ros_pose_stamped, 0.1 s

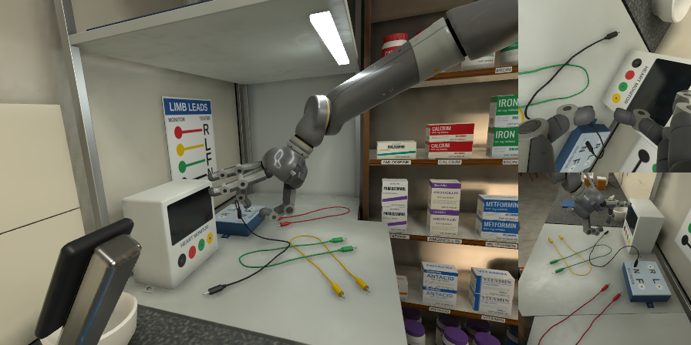R 602 391 131, 21 59 -78, 6 79 61, 26, tips 0 -26 158, 30 113 166, 0 23 160, -30 125 157. Base. Camera -29 563 352, 94 -29 -19, -30 -95 -6
pose: {position: {x: 0.6018, y: 0.3914, z: 0.1311}, orientation: {x: 0.064, y: 0.942, z: 0.317, w: 0.091}}
gripper: {position: 0.0259}
thumb: {thumb_x: 0.0000, thumb_y: -0.0259, thumb_z: 0.1582}
index: {index_x: 0.0303, index_y: 0.1134, index_z: 0.1663}
middle: {middle_x: 0.0000, middle_y: 0.0233, middle_z: 0.1602}
ring: {ring_x: -0.0303, ring_y: 0.1246, ring_z: 0.1568}
base: {forward: 0.0000, left: 0.0000, turn_left: 0.000}

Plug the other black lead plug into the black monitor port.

pose: {position: {x: 0.5837, y: 0.4055, z: 0.1246}, orientation: {x: -0.083, y: 0.948, z: 0.292, w: 0.098}}
gripper: {position: 0.0261}
thumb: {thumb_x: 0.0000, thumb_y: -0.0262, thumb_z: 0.1583}
index: {index_x: 0.0303, index_y: 0.1193, index_z: 0.1612}
middle: {middle_x: 0.0000, middle_y: 0.0232, middle_z: 0.1601}
ring: {ring_x: -0.0303, ring_y: 0.1244, ring_z: 0.1571}
base: {forward: -0.0001, left: 0.0000, turn_left: 0.000}
